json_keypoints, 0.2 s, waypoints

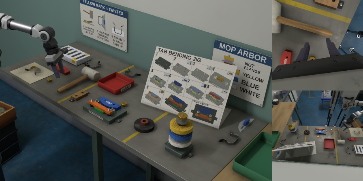R 606 -47 893, 10 -20 -97, -88 -47 1, 50. Base. Camera -415 -1463 1816, 65 56 -52, 66 -75 2
{"arm": {"points": [593.8, -23.2, 1010.0, 636.7, -30.8, 892.8, 574.5, -63.7, 893.3]}, "base": [0.0, 0.0, 0.000]}

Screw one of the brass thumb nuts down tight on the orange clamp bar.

{"arm": {"points": [608.6, 52.4, 985.3, 640.2, 67.6, 865.3, 583.5, 25.9, 865.7]}, "base": [0.3, -0.1, 0.000]}
